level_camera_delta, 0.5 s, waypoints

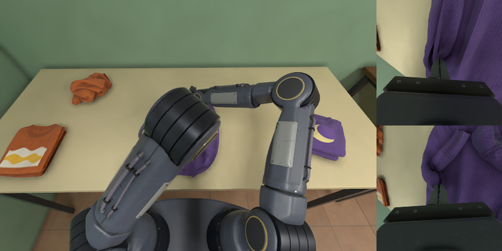R -68 647 513, -58 79 20, 81 56 15, 3. L -72 649 335, -58 81 11, 82 57 8, 2. Base. Head 0 54. Camera 679, 0 81 58, 100 0 0

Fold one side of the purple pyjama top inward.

R510500500500501500503 L516500501500500502498 B500500500
